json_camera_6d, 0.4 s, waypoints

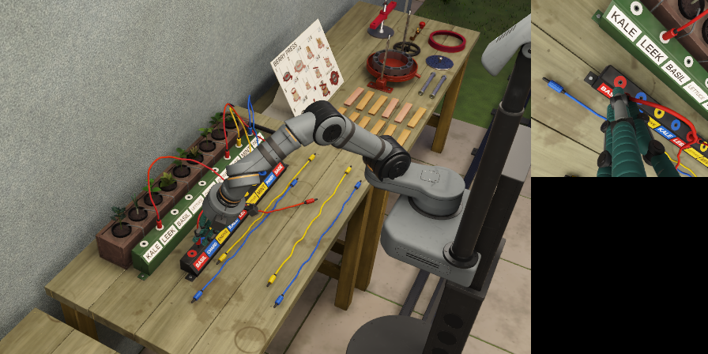R -178 168 1758, -41 59 70, -72 -68 15, 16. Base. Camera 1417, 3 -75 -66
{"arm": {"position": [-0.178, 0.168, 1.758], "rotation": [-0.561, 0.439, -0.702, -0.718, -0.681, 0.147], "gripper": 0.016}, "base": [0.000, 0.000, 0.000]}

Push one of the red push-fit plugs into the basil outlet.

{"arm": {"position": [-0.194, 0.182, 1.787], "rotation": [-0.478, 0.555, -0.681, -0.745, -0.666, -0.020], "gripper": 0.007}, "base": [0.000, 0.000, 0.000]}
